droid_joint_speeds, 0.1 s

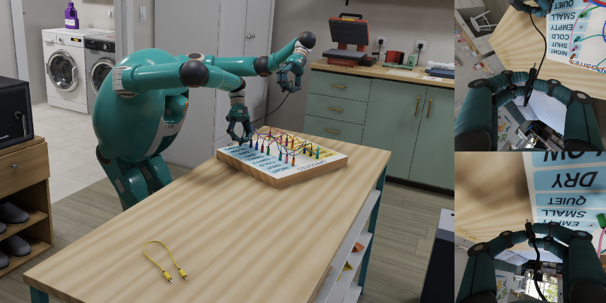R joints 127 36 -93 105 80 -98 27, 499 -57 113, 38 -39 -84, 43 88 -22, 2, tips 0 -12 130, 12 10 132, -12 4 129. L joints 110 46 -38 61 109 -92 -70, 617 43 326, -1 -71 -71, 44 63 -64, 2, tips 0 12 130, 12 -10 132, -12 -5 130. Torso joints 395. Base. Camera 1252 -1552 705, -45 82 -35, 87 50 6

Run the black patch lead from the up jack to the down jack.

[0.04, 0.32, 0.36, 0.84, 0.01, 0.29, 0.17, 1.00, 0.000, 0.000, 0.000, 0.000, -0.016, -0.013, 0.000, 0.005, 0.019, -0.49, 0.37, 0.10, 0.51, -0.24, 0.21, -0.61, 1.00, 0.000, 0.000, 0.000, 0.000, 0.000, 0.000, 0.000, 0.000, 0.000, 0.000, 0.000, 0.000, 0.00]
